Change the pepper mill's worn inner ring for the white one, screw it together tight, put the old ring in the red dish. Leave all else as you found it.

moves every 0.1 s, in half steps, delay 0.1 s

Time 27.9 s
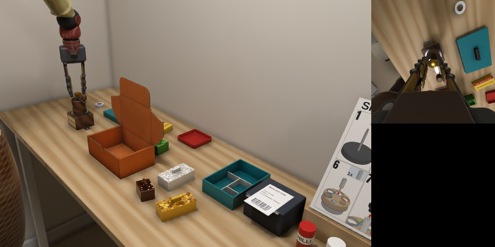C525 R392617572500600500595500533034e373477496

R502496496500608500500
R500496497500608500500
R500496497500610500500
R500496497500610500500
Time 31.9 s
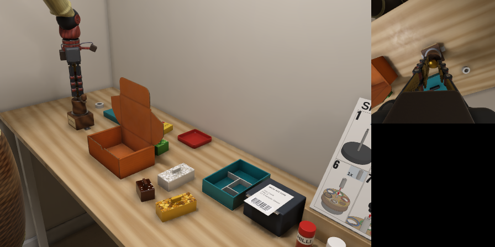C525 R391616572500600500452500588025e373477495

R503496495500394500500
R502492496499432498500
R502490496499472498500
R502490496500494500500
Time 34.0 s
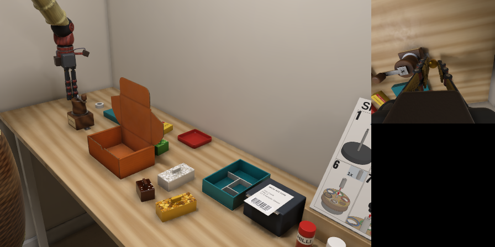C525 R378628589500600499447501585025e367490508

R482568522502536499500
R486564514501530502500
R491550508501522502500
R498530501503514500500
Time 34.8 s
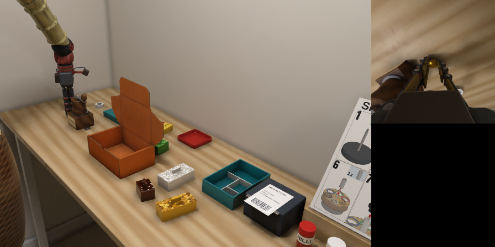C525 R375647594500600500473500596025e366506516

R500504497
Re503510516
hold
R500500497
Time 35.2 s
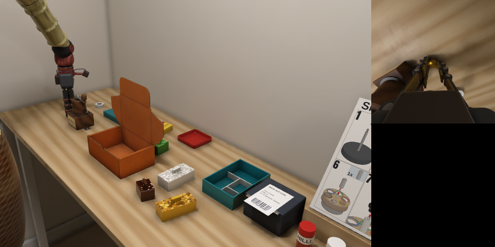C525 R375648594500600500473500596025e366507517

hold
R500500497500500500510
R500498497
R500496497
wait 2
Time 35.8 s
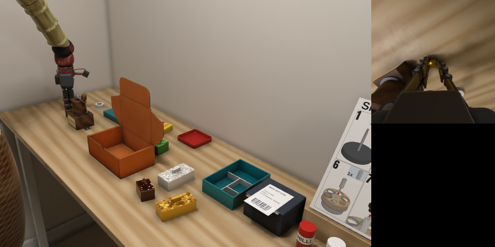C525 R375648594500600500473500596025e366507517

hold
hold
R502494496
hold
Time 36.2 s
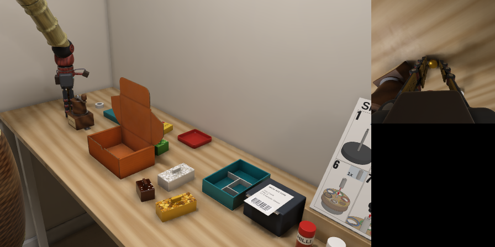C525 R374648594500600500473500596035e366507517

hold
hold
R500474497500504500500
R500448497500510500500
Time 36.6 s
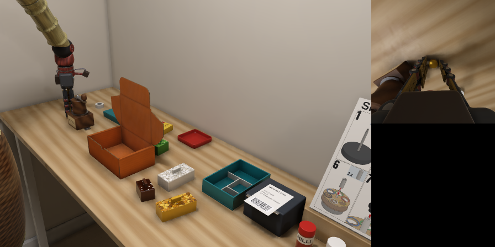C525 R375648594500600500473500596035e366507517

R502428496500520500500
R504428489500530500500
R508430488500536500500
R511436485500538500500
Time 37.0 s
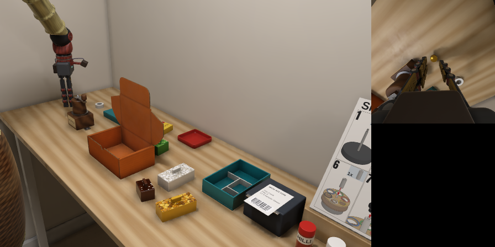C525 R375635593500600500490500599035e365498513

R513442484498538501500
R515446480498536501500
R515448477500536500500
R517452473500536500500
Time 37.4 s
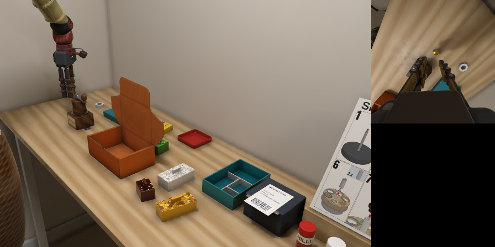C525 R378623590500600500517500599035e366489508

R520454471499536498500
R523456468497538500500
R525458467498538501500
R528462464500536500500
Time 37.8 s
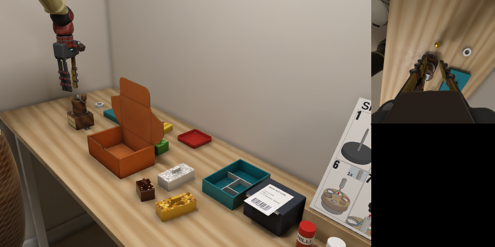C525 R382614584500600500543500590035e368481502

R533468458500536500500
R536476452500536500500
R533492455498532501500
R528506462497524500500
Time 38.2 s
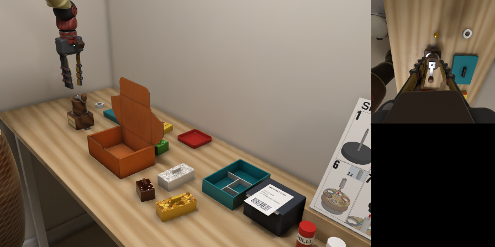C525 R389609575500600501565499576035e371474495

R517514476499516498500
R507516489499508498500
R502528496500504500500
R500542497
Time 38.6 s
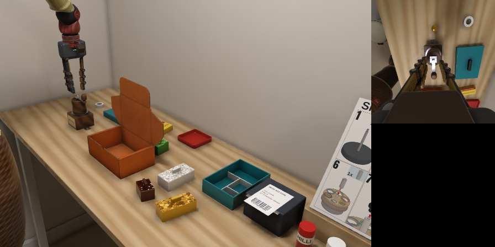C525 R392613572500600500573500569035e372474494

R501540494
R500524497
R500510497
R500504497
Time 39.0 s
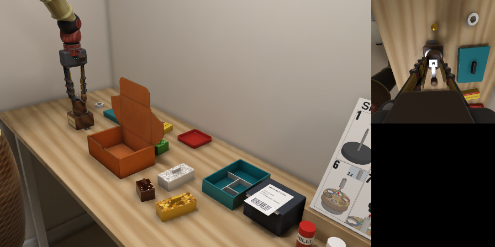C525 R392620572500600500573500568035e373478497

hold
hold
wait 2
R502502496
R502504496
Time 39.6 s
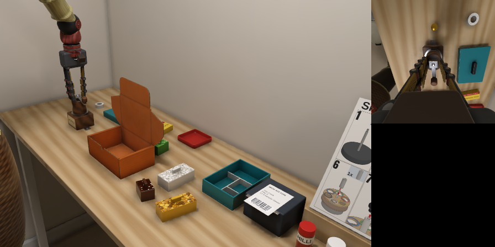C525 R392621572500600500573500568035e373479497

hold
hold
R499496496500500500490
R499488496500500500490
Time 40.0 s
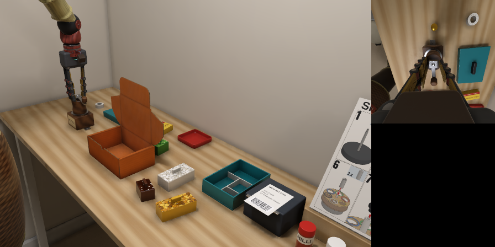C525 R392621572500600500573500568035e374479498

R502486496500500500465
R502488496
hold
hold
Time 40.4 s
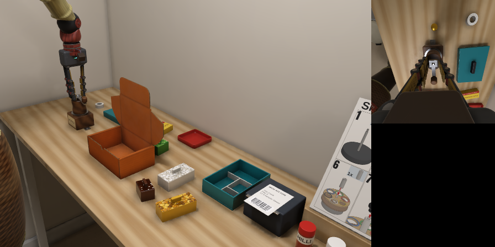C525 R392620572500600500573500568029e373478497

hold
hold
R500486497
R499472496
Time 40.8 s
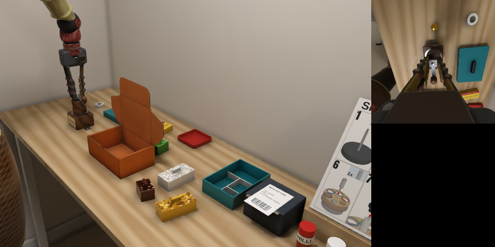C525 R392619572500600500573500568024e373478497

R496458493
R490454485
R476472465500498500500
R462498448498496501500
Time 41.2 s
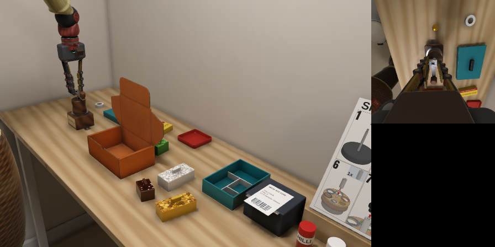C525 R391613570500600500573500568023e372474493

R454530437498496501500
R452552436500496500500
R459572441500494500500
R465582451500494500500
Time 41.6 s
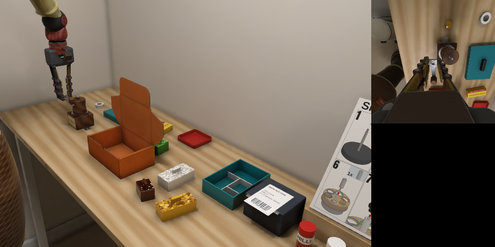C525 R382618559500600500571500570023e368471490

R474590462498494501500
R481594471
R490584482501496502500
R495570488
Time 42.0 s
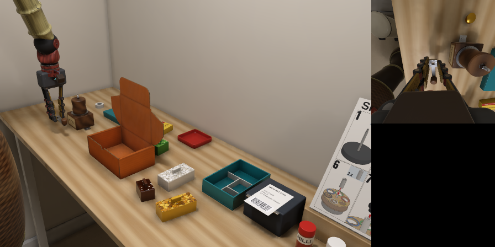C525 R376637551500600499568501573023e367480496

R499546496
R500524497
R500510497
R502506496
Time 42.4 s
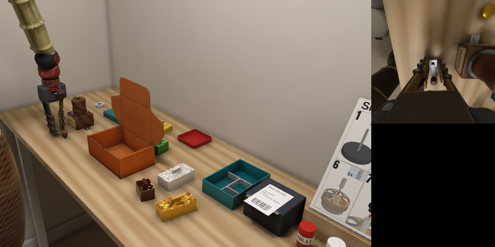C525 R375649550500600499567501574024e367487501

hold
R500500497
hold
Re500500513
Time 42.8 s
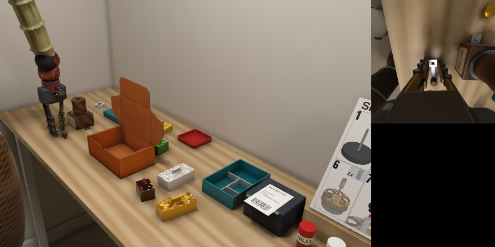C525 R375650550500600499567501574023e367488501

hold
hold
R500496497500500500511
hold
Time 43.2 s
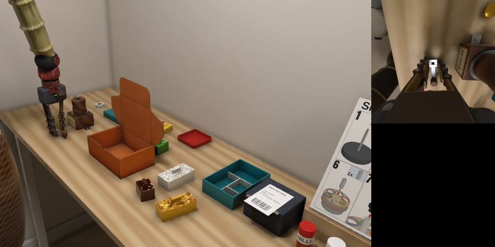C525 R375650550500600499567500574023e367488502

R500494497
hold
hold
hold
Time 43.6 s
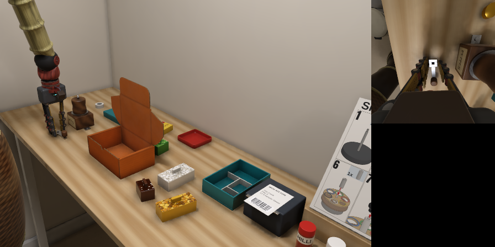C525 R375650550500600499567500574033e367488502

hold
hold
R500472497504502502537
R502444499505506503500
R504412502511514507500
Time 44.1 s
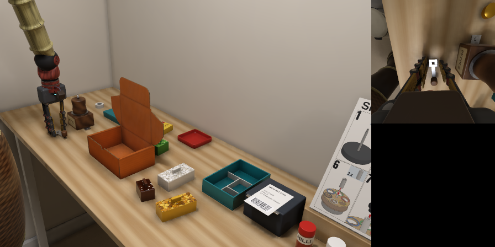C525 R375648550500600500568500574035e367486501

R507396505516520510500
R513388513520524512500
R518392519520526515500
R527402532521528516500
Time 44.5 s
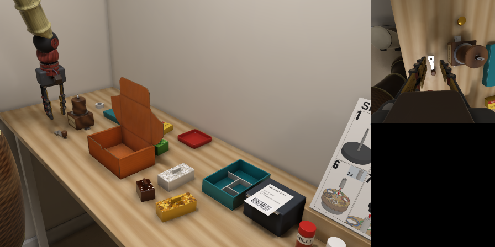C525 R376628551494599512577497564042e368472487

R537416545521528516500
R549442556519526513500
R554472562517522512500
R549508556515520511500
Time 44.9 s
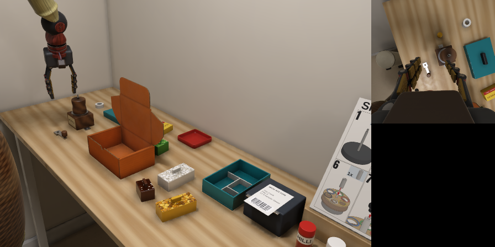C525 R383611561488595528588498547072e372465477

R541530547513516510500
R526532525509512505500
R512528508507506502500
R500544497
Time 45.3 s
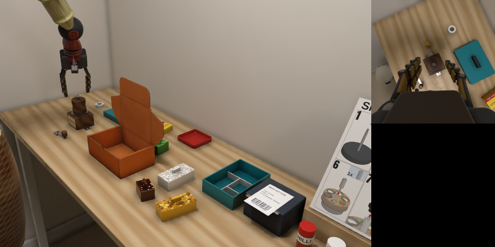C525 R392616571485592537593501536072e378472482

R501564494
R501560494
R502538499
R500518497e506516516
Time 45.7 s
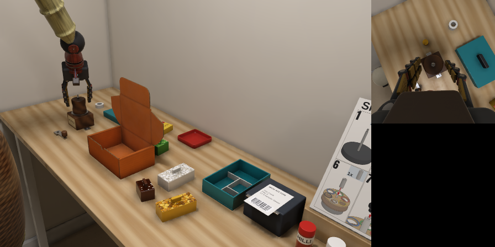C525 R392627571485591538594501535072e380480485

R501506494e505510512
Re502508509
hold
hold
